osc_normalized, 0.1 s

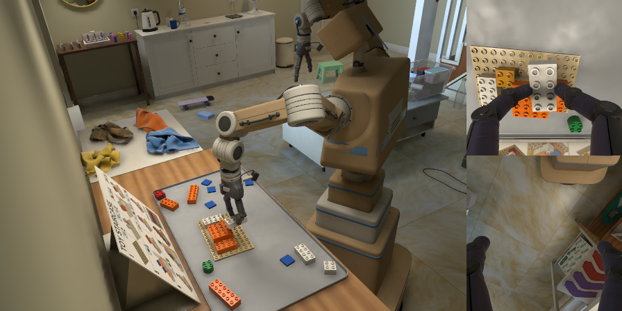R 349 -213 272, 0 0 -100, 0 100 0, 126, tips 0 -74 146, 0 74 147. L 184 609 92, -1 0 -100, -89 46 1, 25, tips 0 20 145, 0 -21 146. Base. Camera -360 1306 814, 53 -69 -50, -82 -57 -8

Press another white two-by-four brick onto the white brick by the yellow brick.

[0.000, 0.000, 0.000, 0.000, 0.000, 0.000, -1.00, 0.000, 0.000, 0.000, 0.000, 0.000, 0.000, 0.149, -0.018, -0.009, 0.002, 0.001, -0.041, 0.84, 0.000, 0.000, 0.000, 0.000, 0.000, 0.000, 0.000, 0.000, 0.000]
